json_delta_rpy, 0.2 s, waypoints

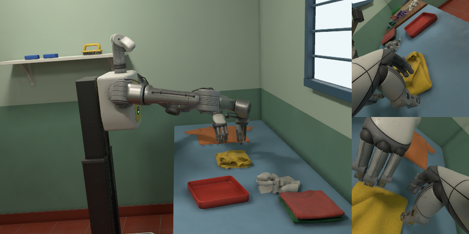R 677 76 899, -1 -6 -100, 14 99 -6, 55, tips 13 15 134, 25 86 135, 7 87 135, -12 87 131. L 564 118 899, 1 -7 -100, -18 98 -7, 55, tips 13 -15 134, 25 -86 136, 7 -87 136, -12 -87 132. Base. Camera 335 -1795 1482, -1 98 -22, 100 -1 -7

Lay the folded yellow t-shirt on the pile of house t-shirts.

{"right": {"position": {"x": 0.5, "y": 20.6, "z": -4.6}, "rotation": {"roll": 0.1, "pitch": -0.3, "yaw": 0.0}, "thumb": {"thumb_x": -0.1, "thumb_y": -0.3, "thumb_z": 0.0}, "index": {"index_x": 0.0, "index_y": -0.4, "index_z": 0.0}, "middle": {"middle_x": 0.0, "middle_y": 0.1, "middle_z": 0.0}, "ring": {"ring_x": 0.0, "ring_y": 0.2, "ring_z": 0.0}}, "left": {"position": {"x": -0.3, "y": -15.5, "z": -5.7}, "rotation": {"roll": -0.1, "pitch": -0.1, "yaw": 0.0}, "thumb": {"thumb_x": 0.0, "thumb_y": -0.3, "thumb_z": 0.0}, "index": {"index_x": 0.0, "index_y": -0.1, "index_z": 0.0}, "ring": {"ring_x": 0.0, "ring_y": -0.1, "ring_z": 0.0}}, "base": {"forward": 0.0, "left": -0.2, "turn_left": 0.0}}
